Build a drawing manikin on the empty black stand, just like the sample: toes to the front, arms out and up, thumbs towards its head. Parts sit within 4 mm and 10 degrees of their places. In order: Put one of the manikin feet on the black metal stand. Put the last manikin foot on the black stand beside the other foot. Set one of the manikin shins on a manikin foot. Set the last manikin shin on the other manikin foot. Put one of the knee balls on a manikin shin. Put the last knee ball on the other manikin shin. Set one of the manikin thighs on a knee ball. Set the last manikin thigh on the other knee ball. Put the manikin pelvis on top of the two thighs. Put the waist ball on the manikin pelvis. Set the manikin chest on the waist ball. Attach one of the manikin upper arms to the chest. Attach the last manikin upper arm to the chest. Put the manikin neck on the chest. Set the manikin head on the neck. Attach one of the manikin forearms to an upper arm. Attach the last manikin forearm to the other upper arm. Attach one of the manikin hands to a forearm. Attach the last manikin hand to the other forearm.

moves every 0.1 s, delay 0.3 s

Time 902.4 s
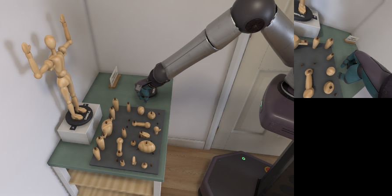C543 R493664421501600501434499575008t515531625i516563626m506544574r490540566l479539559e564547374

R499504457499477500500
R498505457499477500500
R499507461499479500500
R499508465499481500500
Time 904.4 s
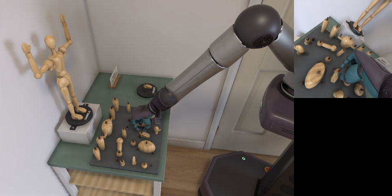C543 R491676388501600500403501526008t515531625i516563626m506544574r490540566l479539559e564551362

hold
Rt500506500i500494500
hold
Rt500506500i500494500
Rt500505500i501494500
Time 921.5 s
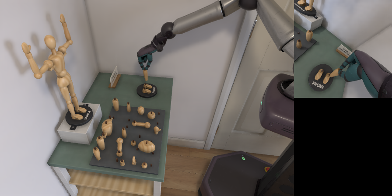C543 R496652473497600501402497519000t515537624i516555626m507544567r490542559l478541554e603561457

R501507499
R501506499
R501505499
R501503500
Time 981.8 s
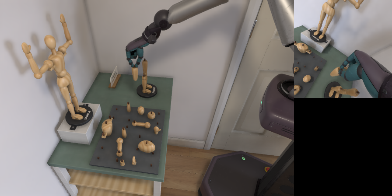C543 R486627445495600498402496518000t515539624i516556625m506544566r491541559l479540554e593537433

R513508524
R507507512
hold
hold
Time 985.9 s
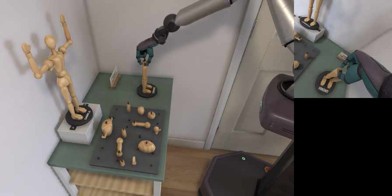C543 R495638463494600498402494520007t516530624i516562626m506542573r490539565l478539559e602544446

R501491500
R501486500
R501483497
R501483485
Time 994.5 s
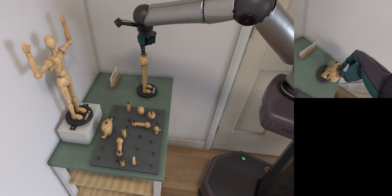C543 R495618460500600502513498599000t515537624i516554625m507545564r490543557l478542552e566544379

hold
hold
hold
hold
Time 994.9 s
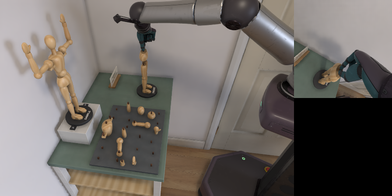C543 R495619468500600502522498598000t515537624i516554625m507545564r490543557l478542552e562550387

hold
R502499501
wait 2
R501503501498501497500
R501508502497501495500
R501511502497500495500
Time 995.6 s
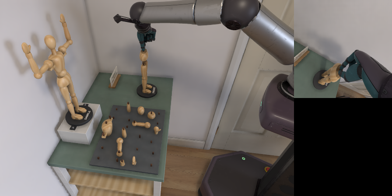C543 R495619468500600502522498598000t515537624i516554625m507545564r490543557l478542552e562550387

R501510501
R501507500
R502506500
R502506500
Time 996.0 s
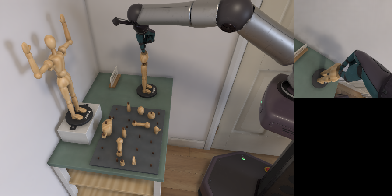C543 R495622468505600499522499597000t515537624i516554625m507545564r490543557l478542552e560553390

R502506500
hold
hold
hold
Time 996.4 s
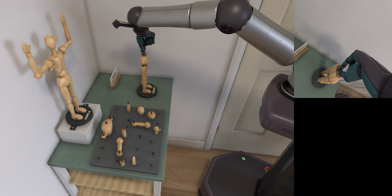C543 R495625468505600499522499598000t515537624i516554625m507545564r490543557l478542552e560554390

hold
hold
hold
hold
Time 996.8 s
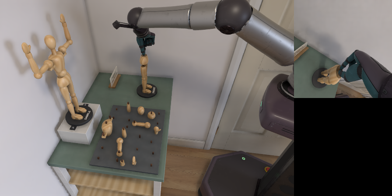C543 R495625468505600499522499598000t515538624i516554625m507545564r490543557l478542552e559554390

hold
hold
hold
R501497500
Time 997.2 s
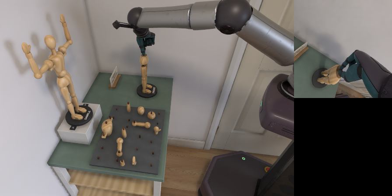C543 R495625468505600499522499598000t515538624i516554625m507545564r490543557l478542552e559554390

R501493500
R501487501
R502486501
R502489501
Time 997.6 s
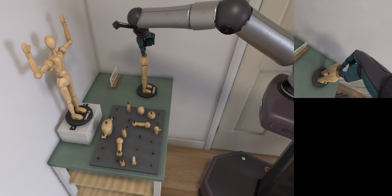C543 R495625468506600499522500598000t515537624i516554625m507545564r490543557l478542552e559554390

hold
hold
hold
Rt500501501i500499501m500499510r500498509l501498507
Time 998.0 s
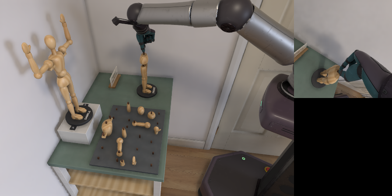C543 R495621468505600499522499598000t515540623i517551624m507545564r490543557l478542552e560553390

hold
Rt500503501i500499500
Rt500502499i500497499
Rt500507498i501493498m500500499r500500499l500500499
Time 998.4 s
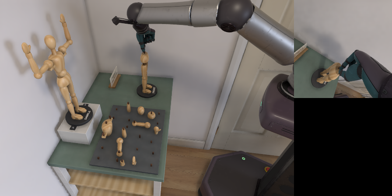C543 R495621468505600499522499598000t515539624i517552626m507543570r490541563l479540556e560553390

Ri501495499m500500497r500500497l500500498
Rt501509498i501494498l500500497
Rm500500497r500500497
Rt500505498i500497499
Rt501506498m500500499
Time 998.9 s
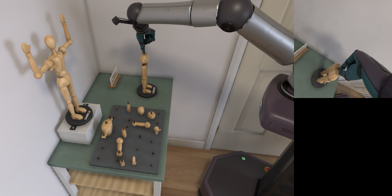C543 R495621468505600499522499598000t515539625i517550625m507544573r490541565l479539558e560553390

Rt501507498i501496499r500500501
Rt501508498i501494498r500501500
Rt501508498m500500499r500501499l500501499
Rt501508498m500500498r500501498l500501498
Rm500500497r500500498
hold
Ri501494498m500500499
hold
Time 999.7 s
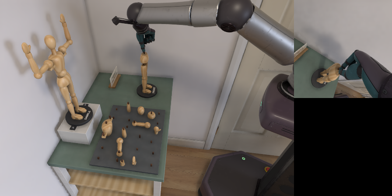C543 R495621468505600499522499598000t515540625i517551625m507544569r490541561l478540555e560553390

Ri501493498
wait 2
Rt501505498i501496499m500500501l501500501
Rt501503499i500498500m500500503r500500502l501499502
Rt501506498i501497499m500500504r500499503l500499503
Rt501508498i501495498m500500502r500500502l500500501
Rt501507498i501496499
Rt500503499i499501500m500500501r500500501l500500501
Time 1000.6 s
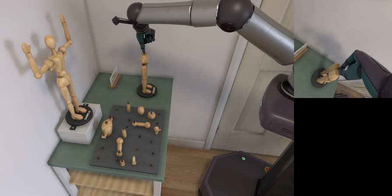C543 R495621468505600499522499598000t515540625i517551625m507544569r490541561l479540556e560553390

Rm500500502r500499502l500499502
Rt501506498i500498499
Rt501505499i500499500m500500502
R502496499500499500500t501504499i500501500r500500501l501500501
R504491498500497500500t501505499i500499500
R506490497500492500500t501508498i501495499m500500499r500501499l500500499
R508493496500487501500
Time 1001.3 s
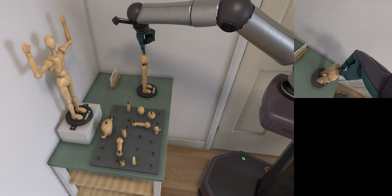C543 R495621468505600499522499598000t514539625i517550625m507544573r490540565l478539558e560553390

R509497495500482501500t501509498i501493498m500500497r500500497l500500498
R510501495500480501500t501506498i500496499r500500498
R511504495500479501500t501504498i500498499l500501499
R510506495500478501500t501498499i499504500m500500501r500500501l500500501
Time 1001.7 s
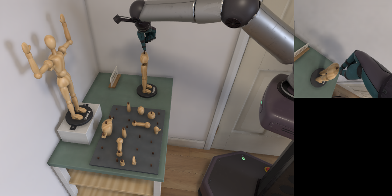C543 R496619468505600500514499599000t514540625i517551625m507544573r490541564l479539558e563548388

R510506495500478501500t501493500i498514502m500500503r500500502
R510506495499478501500t501492499i498515501m500500504l500500502
R510507496499479502500r500500502
R509507496499478502500t500497500i500503498l501500502
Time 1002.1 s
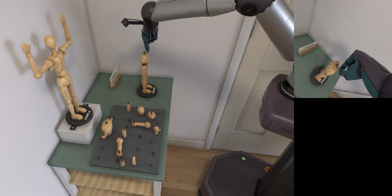C543 R500620466504600501488500599000t514539625i517550625m507544571r490541563l478539557e569539385

R509508496500478501500
R508507496500478501500r500500501
R508508496499479501500
R508508496499479501500
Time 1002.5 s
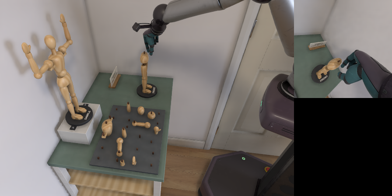C543 R503623464503600501461500592007t515531624i515563626m507544574r490540565l479539559e576532388

R508508496499478501500
R508508496499478501500
R507507497499479501500
R506507498499481501500
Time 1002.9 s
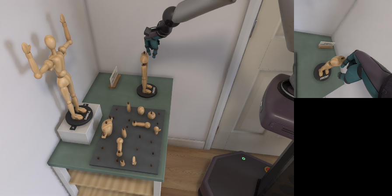C543 R505626463502600501437500578007t515531625i515562625m507544575r490540566l479539560e583527396

R506508498499485501500
R506510498499491501500
R505509497499496501500
hold
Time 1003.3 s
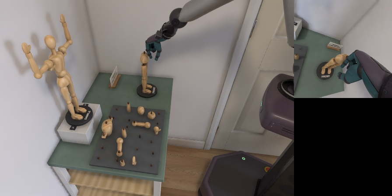C543 R507629461501600501419501559007t515531625i515562625m507544575r490540566l479539560e591525409

hold
R502500500500500500500
hold
hold
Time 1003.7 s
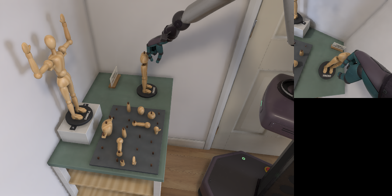C543 R508632460500600500414500552007t515531625i515562625m507544575r490540566l479539560e593525414

R500496501500501500500
R500490501500503500500
R499486502499507500500
R498487502499512499500
R497488503499517498500
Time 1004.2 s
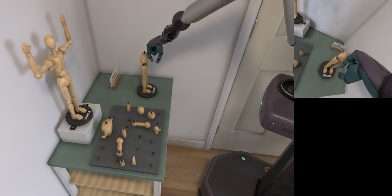C543 R508632461500600500415500552007t515531625i515562625m507544575r490540566l479539560e593525414

R496488503499520498500
R496488504499521499500
R496489505499521499500
R496490506499521499500
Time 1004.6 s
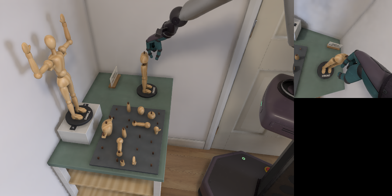C543 R507628461502600498424502565007t515531625i515562625m507544575r490540566l479539560e590524407

R495490506499521499500
R495490506499521499500
R494491506499520499500
R494491506498520499500
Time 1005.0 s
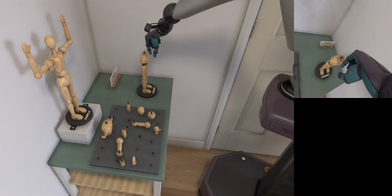C543 R505624463502600496444504583007t515531625i515562625m507544575r490540566l479539560e584527397

R494492507498521499500
R495492507498521499500
R494493507498521499500
R494493507498520500500
